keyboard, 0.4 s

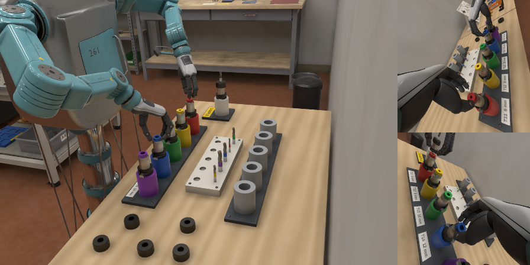R -167 547 1020, 0 100 0, 96 0 28, 27, tips 14 26 125, 24 67 125, 6 69 126. L -71 523 1303, 0 100 0, -45 0 90, 30, tips 15 -24 125, 24 -69 125, 7 -70 125. Base. Camera 702, -3 47 88, 100 6 0

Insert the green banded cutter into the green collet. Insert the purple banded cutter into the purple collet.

R> r8 z4 thumb 0 1 0 index 0 -1 0 middle 0 -1 0 L> x1
